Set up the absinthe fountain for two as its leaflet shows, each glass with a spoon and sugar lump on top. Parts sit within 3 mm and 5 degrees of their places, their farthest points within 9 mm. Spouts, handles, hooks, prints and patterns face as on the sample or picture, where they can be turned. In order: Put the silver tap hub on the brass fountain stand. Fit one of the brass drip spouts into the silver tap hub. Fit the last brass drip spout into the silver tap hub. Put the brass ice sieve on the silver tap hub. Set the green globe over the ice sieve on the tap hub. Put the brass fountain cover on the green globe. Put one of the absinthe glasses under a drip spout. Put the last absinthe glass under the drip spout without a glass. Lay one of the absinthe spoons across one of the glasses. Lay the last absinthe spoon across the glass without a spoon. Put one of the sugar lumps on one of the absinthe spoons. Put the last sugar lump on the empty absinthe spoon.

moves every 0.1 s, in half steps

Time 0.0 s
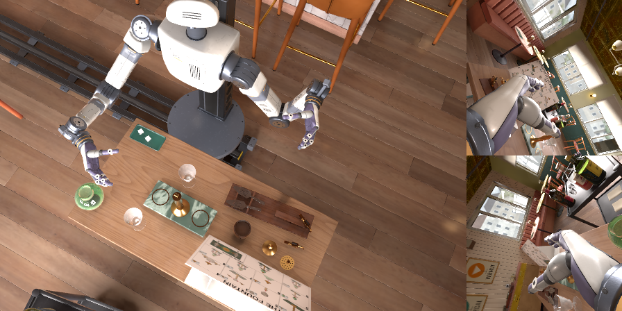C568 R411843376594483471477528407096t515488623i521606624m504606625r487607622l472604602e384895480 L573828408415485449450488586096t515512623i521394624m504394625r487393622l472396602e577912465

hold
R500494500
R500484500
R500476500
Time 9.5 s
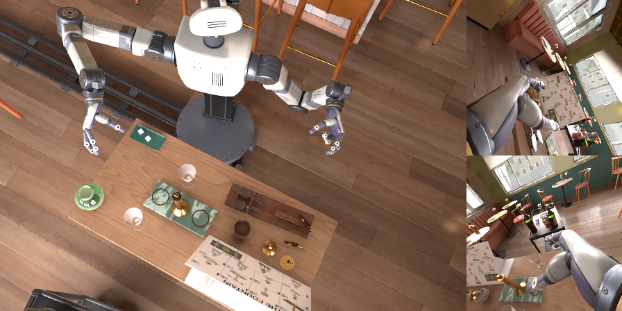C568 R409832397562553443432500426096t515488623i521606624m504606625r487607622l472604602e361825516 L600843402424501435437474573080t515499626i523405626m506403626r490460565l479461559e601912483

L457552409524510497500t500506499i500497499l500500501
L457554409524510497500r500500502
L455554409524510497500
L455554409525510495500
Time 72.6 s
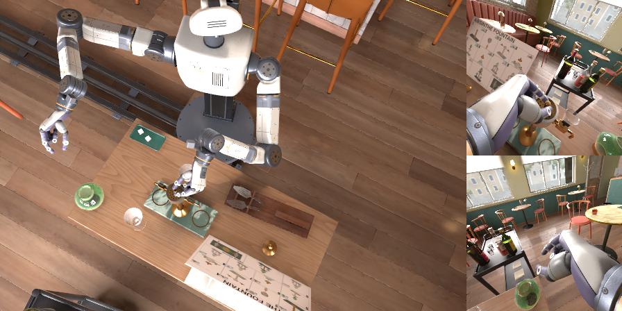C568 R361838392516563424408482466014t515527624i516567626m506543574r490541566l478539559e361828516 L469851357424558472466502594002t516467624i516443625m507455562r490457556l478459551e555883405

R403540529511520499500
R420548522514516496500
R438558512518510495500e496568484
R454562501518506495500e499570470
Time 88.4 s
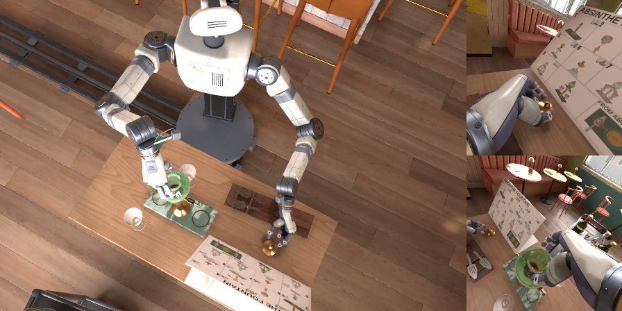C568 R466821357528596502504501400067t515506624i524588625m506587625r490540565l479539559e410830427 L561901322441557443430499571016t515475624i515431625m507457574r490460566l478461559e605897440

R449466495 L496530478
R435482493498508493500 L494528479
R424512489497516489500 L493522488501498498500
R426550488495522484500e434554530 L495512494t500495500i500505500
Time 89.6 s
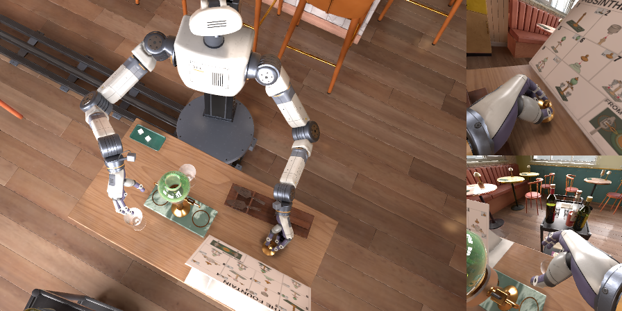C568 R431858349552581473458497409077t515501624i524593625m506592625r490541566l479539559e385862447 L560907318442558442429500571006t515469625i516440626m507456573r490460565l479461558e601899438

R449600489493528481500i500501500 Lt501487496m500500497r500500497l501500497
R451594489493526483500 Lt501485496i502513496m500500497r500500497l501500497
R457584489495524484500 Lm500500497r500500497
R467566492495518488500 Lt501486496m500500497r500500497l500500498
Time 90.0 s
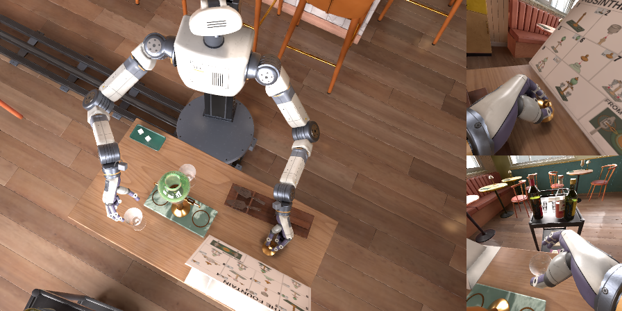C568 R422876346556573460443499418079t515500624i524593625m506593625r490541566l479539559e382875456 L560907318442558442429500571005t515468624i516439626m507456569r490460561l479460555e601899438

R476548495499514491500 Lm500500497r500500497l500500498
R486528498499508496500
R494512498499504498500 Lt501487496m500500497r500499497l500499498
hold
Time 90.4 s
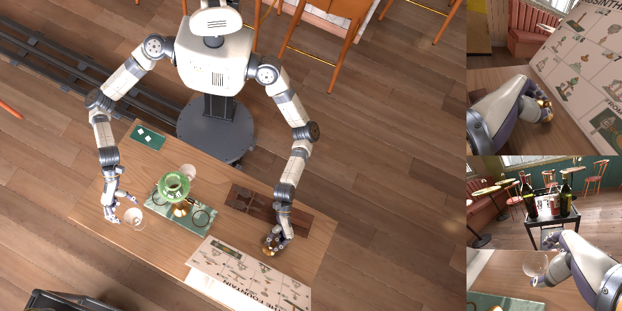C568 R419881346556571456438500421079t515500624i524593625m506593625r490541566l479539559e382879459 L560907318442558442429500571005t515468624i516439626m507456566r490460558l479460553e601899438

Lm500500497l500499498
Lm500499498r499499499
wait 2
L500484500m500499499r500499499l500499499
L498464501
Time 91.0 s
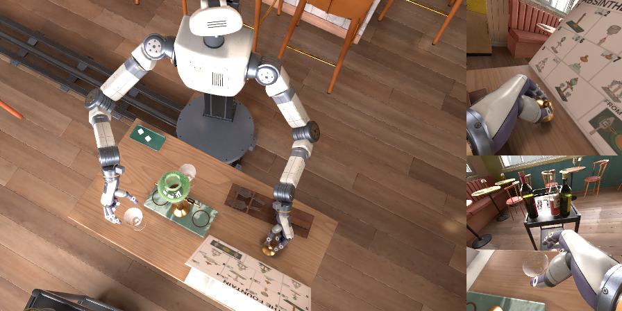C568 R419881346556571457438500421079t515500624i524593625m506593625r490541566l479539559e382879459 L560905318442558442429500571006t515468624i516439626m507455563r490458556l478459551e601899438

L490438505498504499500
L478424510500506500500
L464412514499510502500e510472476
L450408520500512500500e507470471
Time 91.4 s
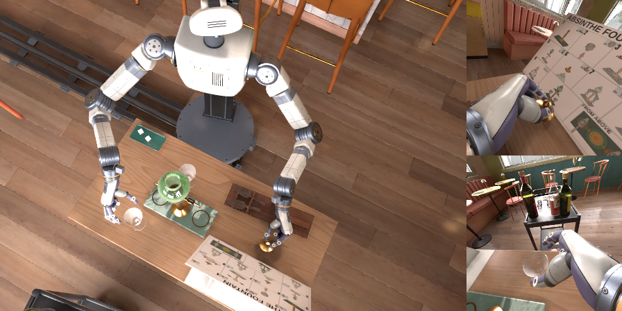C568 R419881346556571457438500421079t515500624i524593625m506593625r490541566l479539559e382879459 L554889320439557445433500574006t515468624i516439626m507454562r490458556l478458550e603894434

L443406522500514500500
L442406524500516500500
R500500500 L442404524500516500500t503487496r500499500
L442408524500516500500
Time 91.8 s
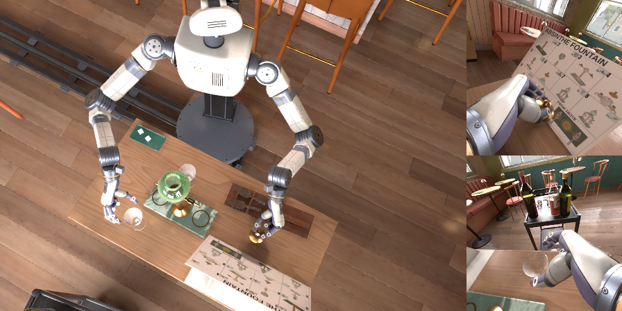C568 R419881346556571457438500421079t515500624i524593625m506593625r490541566l479539559e382879459 L543870325434558451441500580006t515468624i516439626m507454562r490457556l478458550e601889427

L441406524500516500500
L441406524500516500500e479460452
Re496494501 L442406524500516500500
L442406524500516500500
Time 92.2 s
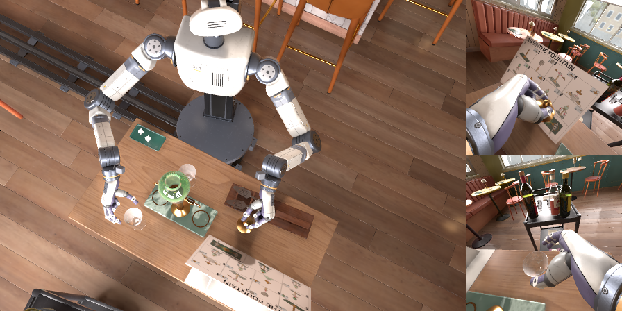C568 R419881346556571457438500421079t515500624i524593625m506593625r490541566l479539559e382879459 L530851330429558459450500587006t516468624i516439626m507454562r490457556l478458550e597881417

L441408524500514500500
L436410524500516500500
L431416527499516502500
L428420530499516502500
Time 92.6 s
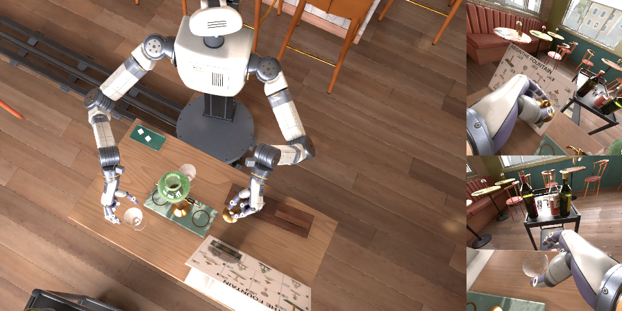C568 R419881346556571457438500421079t515500624i524593625m506593625r490541566l479539559e382879459 L519835335426557466458500591006t516468624i516439626m507454562r490457556l478458550e588872407

L426426532500516500500
L421428532500516500500
L414436534500516500500
L412442536500514500500
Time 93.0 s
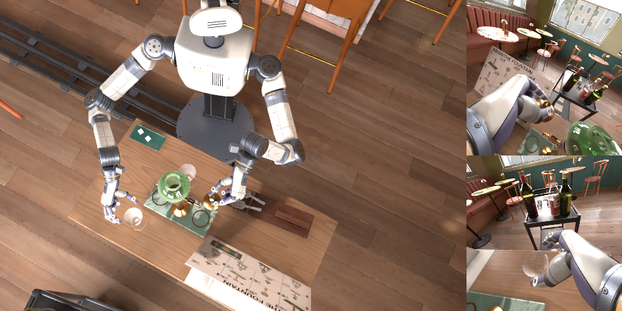C568 R419881346556571457438500421079t515500624i524593625m506593625r490541566l479539559e382879459 L500819344422558475470500595006t516468624i516439626m507454562r490457556l478458550e575862399

L411446538500514500500e441450476
L409448537499514502500
L409452539500514500500
L409458539500514500500
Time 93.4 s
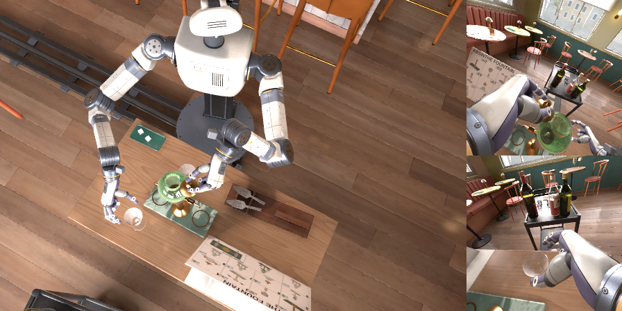C568 R420881346556571457438500421079t515500624i524593625m506593625r490541566l479539559e382879459 L483810351420558482478500598006t516468624i516439626m507454562r490457556l478458550e562852395

L416470535500514500500
L431488529500512500500
L457510518499508502500
L483524507
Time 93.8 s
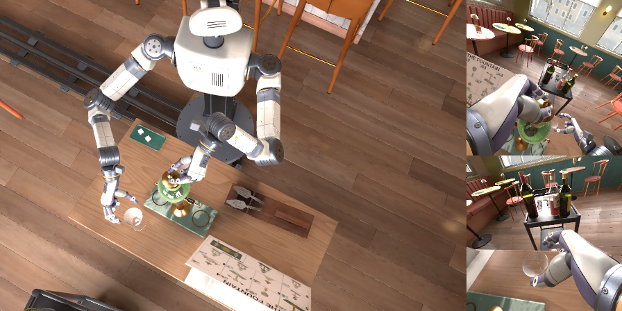C568 R419881346556571457438500421079t515500624i524593625m506593625r490541566l479539559e382879459 L469808357419557489487500599006t516468624i516439626m507454562r490457556l478458550e552848394

L498522499
hold
hold
L499500502
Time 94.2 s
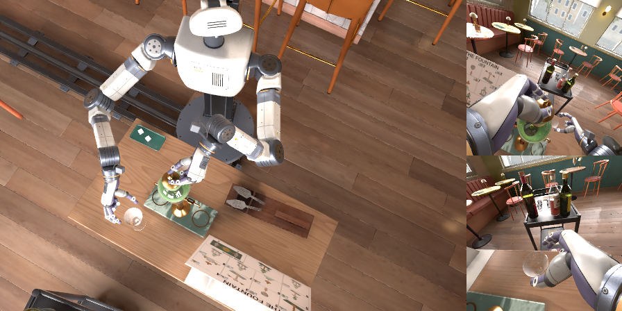C568 R419881346556571457438500421079t515500624i524593625m506593625r490541566l479539559e382879459 L469810357419557489487500599006t516468624i516439626m507454562r490457556l478458550e552851394

hold
L502500501501500498500
L502500501502500494500
L499502502502500492500
L499502502503500490500
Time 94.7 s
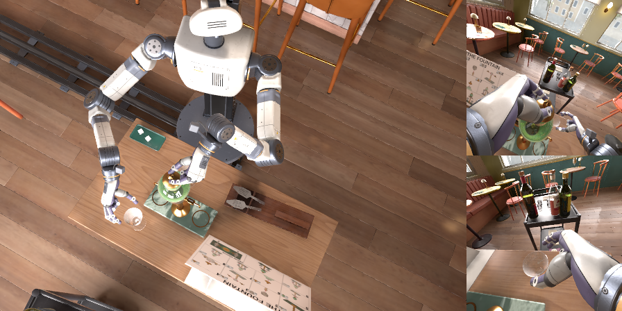C568 R419881346556571457438500421079t515500624i524593625m506593625r490541566l479539559e382879459 L469810357420560489487500599006t516468624i516439626m507454562r490457556l478458550e552849394

L499508502502500492500
L500514500
L500518500
L500516500
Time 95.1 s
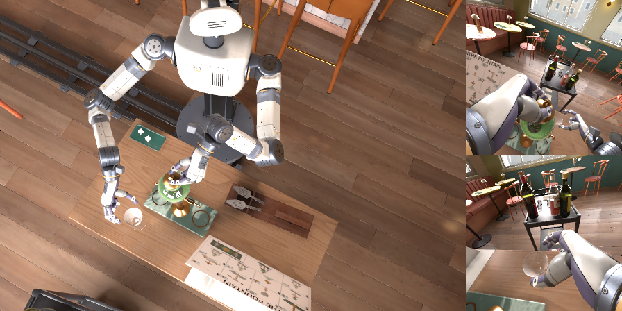C568 R419881346556571457438500421079t515500624i524593625m506593625r490541566l479539559e382879459 L469812357423563490487499599006t516468624i516439626m507454562r490457556l478458550e552850394

L500512500
hold
hold
R506512495 Lt502491497i501511496
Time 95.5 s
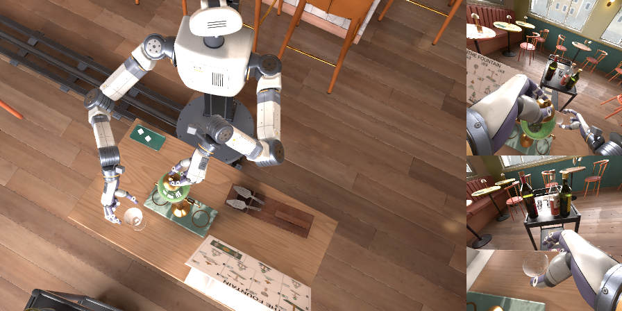C568 R419881346556571457438500421079t515500624i524593625m506593625r490541566l479539559e382879459 L469814357422562490487499599006t516468624i516439626m507454562r490457556l478458550e553851394

R511526491 Lt501497499i500504499
R518540489 Lt500501500i500499500
R519544487 Lt500503500i500496500
R516536490 Lt500504500i500495500
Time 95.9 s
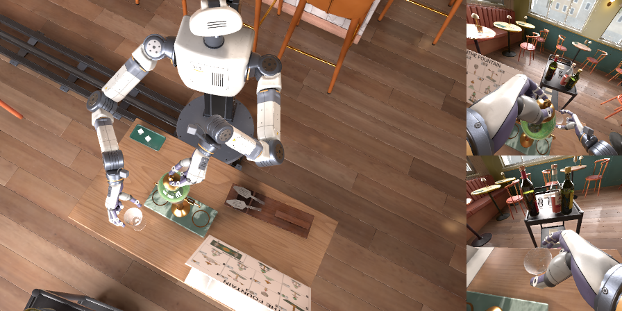C568 R422886344556571457438500421079t515500624i524593625m506593625r490541566l479539559e385882458 L469814357422562490487499599008t516469624i516438626m507454562r490457556l478458550e553851394

R511522493t500505500i500495500m500495500 L502500501t499507500i499492500m500501505r500502503l500501503
R506514495 L514496502t499504500i499495500m500501506r500503504
R505510497t500505500i500495500m500495500 L532492506m499500506r500501505l501502506
Rt500505500i500495500m500495500 L553494510i500501500m499500506r500501503l500501503
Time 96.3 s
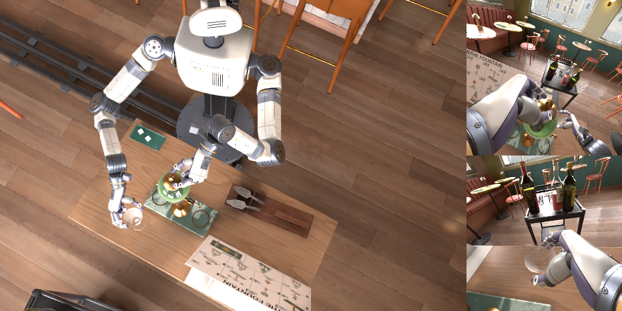C568 R424891342556571457438500421069t515504624i524589625m506588625r490541566l479539559e386884458 L472813358423562490487499599017t515475624i515430626m507455568r490459560l478460554e554851395

Rt500505500i500495500m500495500 L566500516500502500500m500501505r500500502e555510504
Rt500504500i500495500m500495500 L568524525500506500500m500501504r500500502l500500502e562534510
Rt500504500i500495500m500495500 L559548533499510502500m500500502r500500502e564554517
Rt500504500i500495500m500495500 L539576537499514502500r500500502e555578525
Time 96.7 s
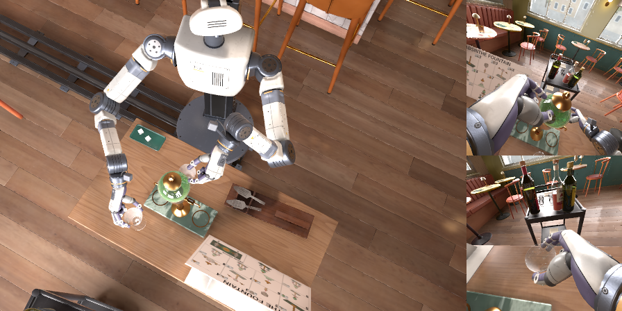C568 R424891342556571457438500421060t515509624i524584625m506583625r490541566l479539559e386884458 L483816362422562492489500599016t515475624i516431626m506456573r490459563l478460557e566858396

Rt500499500i500501500m500495500 L522592538501516502500m500500501r500500502l501500502
Ri500501500m500495500 L511598541501516502500r500500502
Rt500506500i500497500m500499500 L506600542501516502500r500500502
Rt500517499i499492500m500496499r500500497l500500498 L499598544499516504500
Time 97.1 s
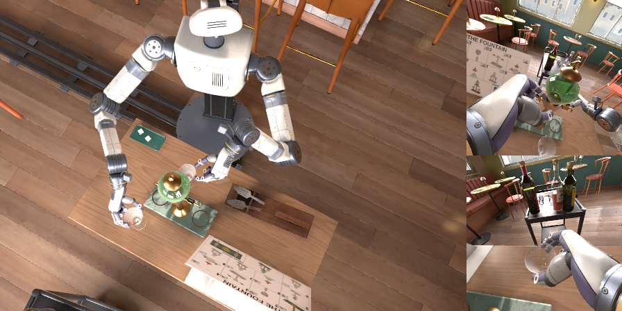C568 R424891342556571457438500421058t515508624i524583625m506579625r490541566l479539559e386884458 L488837371420560501501499600016t515475624i516431626m506456574r490460565l479460559e575876404

Rt501526497i499488499m500492498 L492600546499516504500
Ri499488499m500489498r500500497l501500497 L485598548501516502500
Rt502524496i499486498m500487497r500500497 L480594546501514502500
Rr500500497l501501498 L480594540499512502500
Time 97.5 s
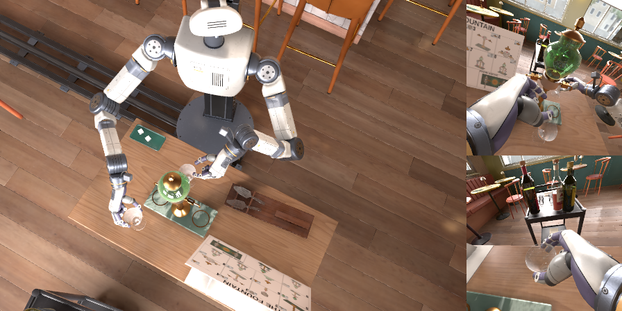C568 R424891342556571457438500421054t515511624i524582625m506579625r490540563l479540556e386884458 L485857381419558510512500599016t515475624i516431626m506457574r490460566l479460559e581891416

Rr500500497l501501498 L484594531499510502500
Rr500500497l500500498 L490588520
Rl500500498 L494580513500504500500
Rr500501497l500500498 L496562505500502500500
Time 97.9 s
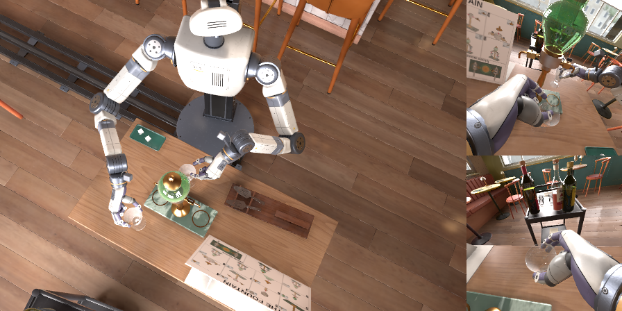C568 R424891342556571457438500421054t515511624i524581625m507579625r490540560l479540554e386884458 L483873386419558513516500599016t515475624i516431626m506457574r490460566l479460559e585902428

L499544502
Rt503524496m499488497l500501498 L500522500
L500508500
Rr499501499
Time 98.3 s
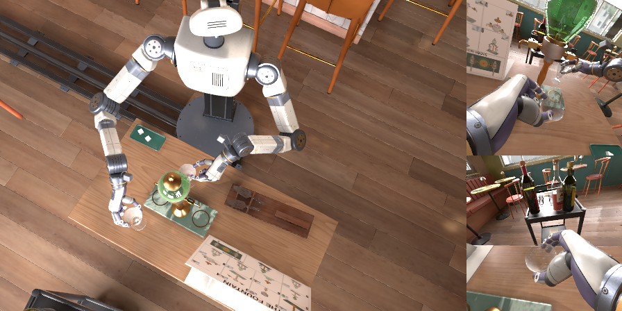C568 R424891342556571457438500421054t515511624i524581625m506579625r490541557l478541552e386884458 L483881386419558514517500599016t515475624i516431626m506457574r490460566l479460559e587904432

hold
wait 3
Lt500504501i500494501m500500505
Lt500515502i502482502m499495523
Lt500527501i505471500m497472544
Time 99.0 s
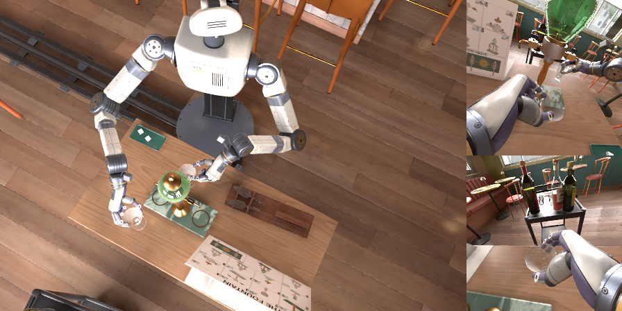C568 R424891342556571457438500421054t516511624i524581625m506579625r490542556l478541551e386884458 L483881386419558514517500599025t515480626i516424627m507457582r490460566l479460559e587904432

Lt500531498i505471497m498451543
Lt500523496i506481496m498445526
Lm503466507
Lm503482500
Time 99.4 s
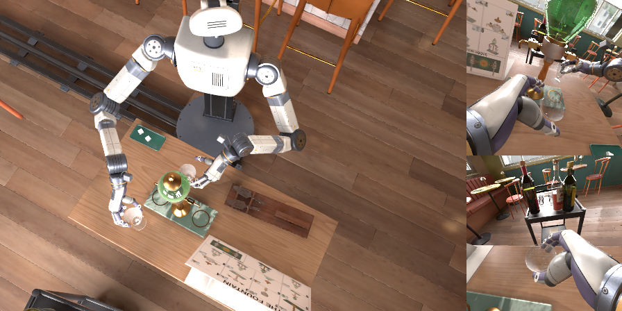C568 R424891342556571457438500421054t516511624i524581625m506579625r490542556l478541551e386884458 L483881386419558514517500599096t515511623i523395624m504401626r490460566l479460559e587904432

Li501499500
hold
hold
R503486509 Lt500489502i500509501m500511500
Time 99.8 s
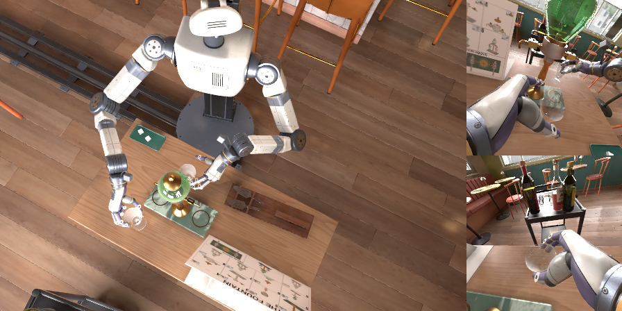C568 R424891342556571457438500421054t516511624i524581625m506579625r490542556l478541551e386884458 L483881386419558514517500599096t515512623i524394624m506394625r490460566l479460559e587904432

R510472522 Li500508501m500512500
R518456537500496500500 Lt500490501i500507500m500505500
R525448549500492500500 Li500505500m500504500
R529454563500484500500e471482527 Lt500494501i500504501m500503500
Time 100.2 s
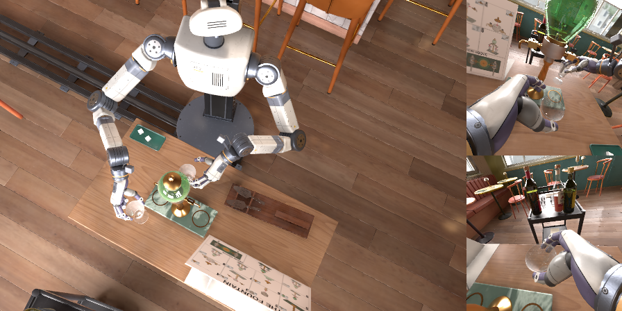C568 R428884349557571458440500420054t516511624i524581625m506579625r490542556l478541551e383882460 L483881386419558514517500599082t515500624i524404625m506404625r490460566l479460559e587904432

R534468573500474500500e466482538 Lt500499500i500502500m500503500
R533486577500466500500 L500500500i500501500
R536498574500462500500
R546510554500468500500 Lt500501500
